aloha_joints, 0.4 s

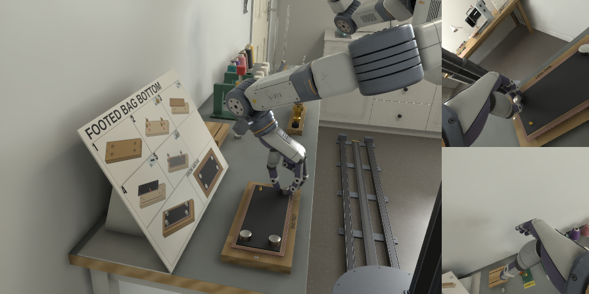R joints 39 63 4 116 -113 84 -91, 544 -362 459, 49 66 -57, 75 -65 -11, 96, tips 15 -12 123, 21 106 124, 4 106 125, -13 107 122, -28 104 102. L joints 80 35 -108 79 104 -97 -152, 471 249 44, 0 0 -100, 96 -26 0, 16, tips 15 -31 125, 24 -63 126, 6 -63 127, -10 -43 56, -22 -42 51. Torso joints 781. Base. Camera 576 1036 515, 5 -90 -43, -100 -6 2
[1.396, 0.611, -1.888, 1.384, 1.821, -1.700, -2.649, 0.17, 0.015, -0.031, 0.125, 0.024, -0.063, 0.126, 0.006, -0.063, 0.127, -0.010, -0.043, 0.056, -0.022, -0.042, 0.051, 0.683, 1.105, 0.066, 2.032, -1.974, 1.470, -1.589, 1.00, 0.015, -0.012, 0.123, 0.021, 0.106, 0.124, 0.004, 0.106, 0.125, -0.013, 0.107, 0.122, -0.028, 0.104, 0.102, 0.781, 0.000, 0.000, 0.000]

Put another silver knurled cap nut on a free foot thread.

[1.330, 0.812, -1.785, 1.396, 2.091, -1.399, -2.043, 0.28, 0.015, -0.027, 0.125, 0.023, -0.068, 0.126, 0.006, -0.067, 0.126, -0.010, -0.041, 0.062, -0.021, -0.039, 0.056, 0.678, 1.106, 0.071, 2.034, -1.974, 1.469, -1.589, 1.00, 0.015, -0.012, 0.123, 0.021, 0.106, 0.124, 0.004, 0.106, 0.125, -0.013, 0.107, 0.122, -0.028, 0.104, 0.102, 0.782, 0.000, 0.000, 0.000]
